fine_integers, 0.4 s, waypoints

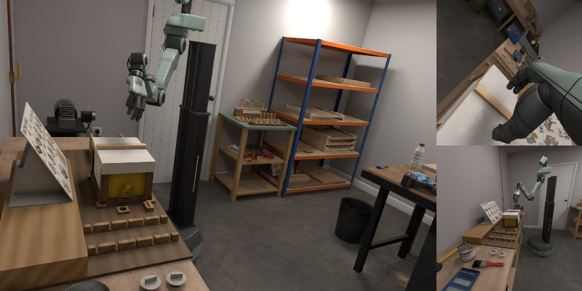R 507 534 344, 26 -1 -97, 9 100 2, 89, tips 19 2 149, 31 110 150, 9 110 150, -13 49 79. Base. Camera 977 1868 679, -56 -78 -29, -83 54 15
50702,53364,34417,1311,28738,76,8941,1937,170,14875,3067,11012,14993,863,11031,14953,-1322,4882,7939,0,0,0

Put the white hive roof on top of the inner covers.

done
